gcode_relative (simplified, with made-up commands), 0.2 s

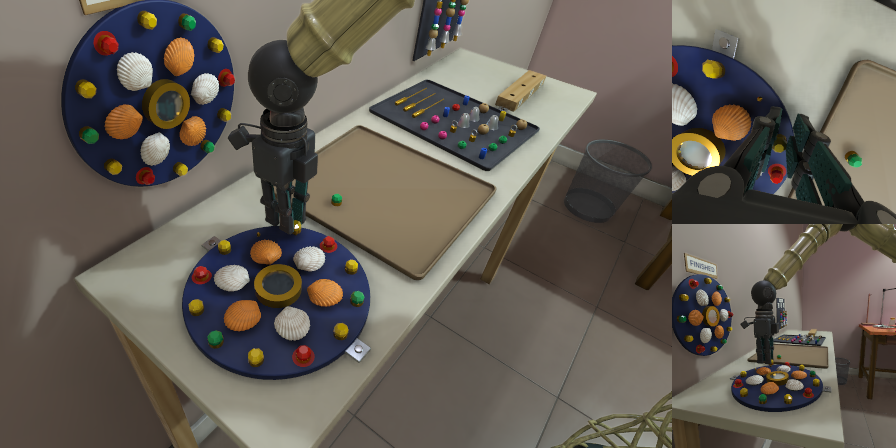R 865 -57 45, 0 0 -100, -25 -97 0, 18. Base. Camera 630 418 523, 21 -70 -69, -93 -35 6

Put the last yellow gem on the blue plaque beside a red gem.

G91 G1 X-0.4 Y0.0 Z-5.7 A0.0 B0.0 C0.0 S0.0
